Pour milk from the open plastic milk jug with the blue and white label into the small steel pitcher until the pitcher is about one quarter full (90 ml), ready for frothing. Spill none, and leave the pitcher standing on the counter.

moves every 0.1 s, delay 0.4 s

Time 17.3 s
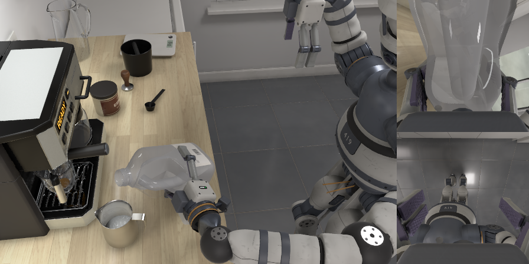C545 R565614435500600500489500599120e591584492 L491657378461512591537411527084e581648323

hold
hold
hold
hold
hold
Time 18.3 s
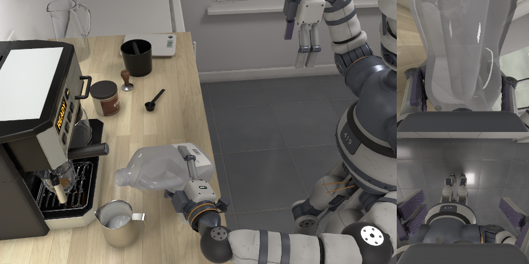C545 R565614435500600500489500599120e591584492 L491657378461512591537411527084e581648323

hold
hold
hold
hold
hold
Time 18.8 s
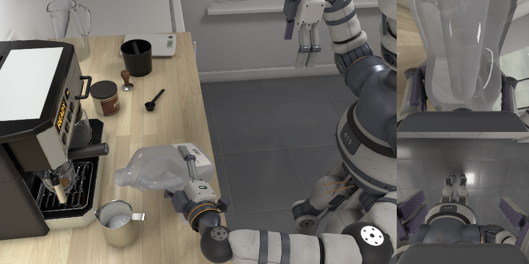C545 R565614435500600500489500599120e591584492 L491657378461512591537411527084e581648323

hold
hold
hold
hold
hold
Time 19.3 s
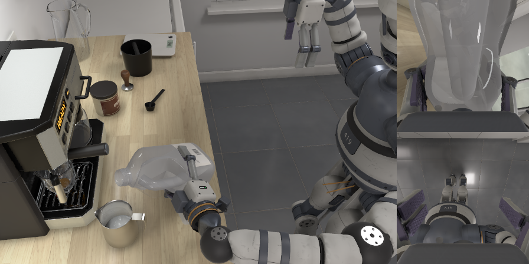C545 R565614435500600500489500599120e591584492 L491657378461512591537411527084e581648323

hold
hold
hold
hold
hold
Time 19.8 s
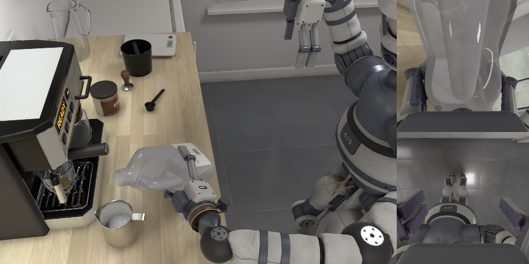C545 R565614435500600500489500599120e591584492 L491657378461512591537411527084e581648323

hold
hold
hold
hold
hold
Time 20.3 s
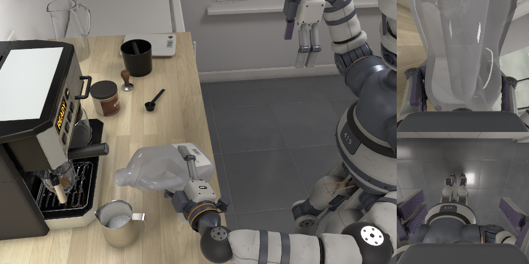C545 R565614435500600500489500599120e591584492 L491657378461512591537411527084e581648323

hold
hold
hold
hold
L500498500503500496500
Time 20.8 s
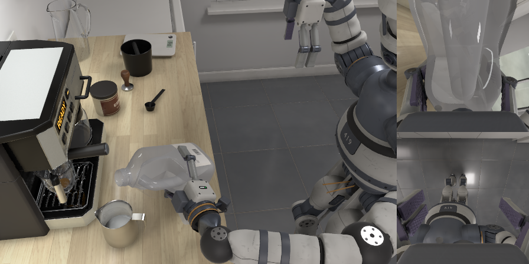C545 R565614435500600500489500599120e591584492 L491657378461512591537411527084e581648323

L500498500506500492500
L501498500508500489500
L501499500509500488500
L501498500510500488500
L500498501509500488500
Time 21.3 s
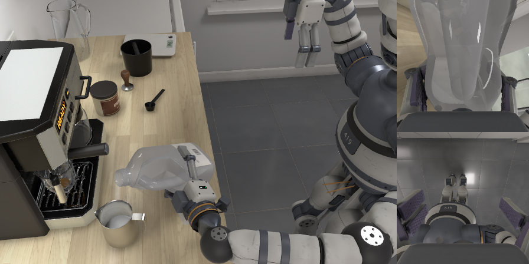C545 R565614435500600500489500599120e591584492 L491657378461512591536411527084e581648324

L500498501508500490500
L500498500506500491500
L501499500505500493500
L501498500505500495500
L500498500504500496500
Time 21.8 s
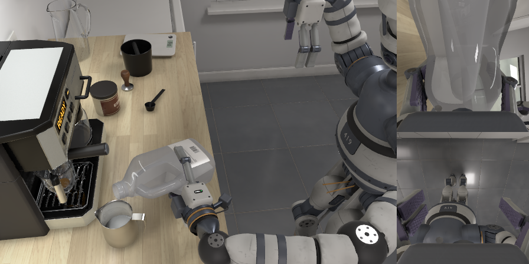C545 R565614435500600500489500599120e591584492 L491657378463505593516402512084e580650325

L500497500502500497500
hold
hold
L501499500497500505500
L500500500493500510500
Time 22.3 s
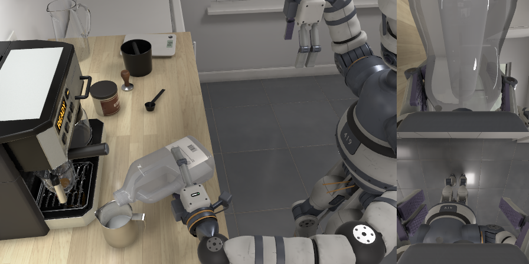C545 R565614435500600500489500599120e591584492 L491657378463501593504400502084e579651326

L500499500490500514500e502500498
L500499500489500515500
L501499500488500515500
L501499500489500515500
L501498500490500513500
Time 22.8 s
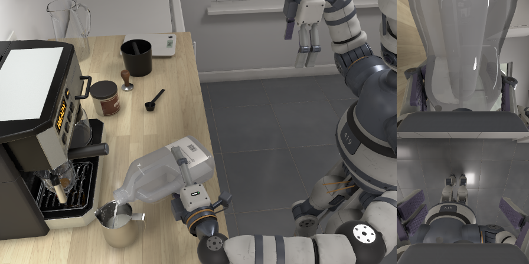C545 R565614435500600500489500599120e591584492 L491657378463503593508400506084e579650325

L501499500493500510500
L500499499496500506500
hold
hold
hold
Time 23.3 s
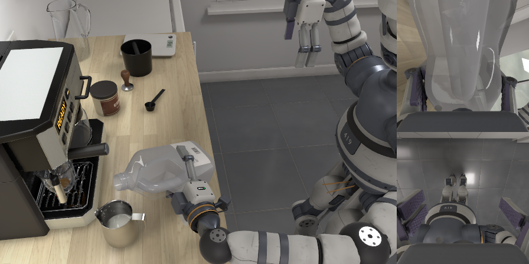C545 R565614435500600500489500599120e591584492 L491657378461510592532408524084e581649324

hold
hold
hold
hold
L499498502498500503500
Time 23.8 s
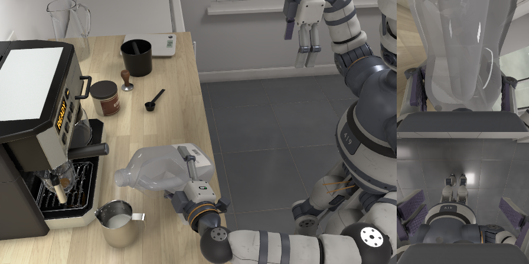C545 R565614435500600500489500599120e591584492 L491658378461512591537411527084e581649323

L498497504495501506500
L496497507492502511500
L494497508490502514500
L493497509489502515500
L493496508489502515500
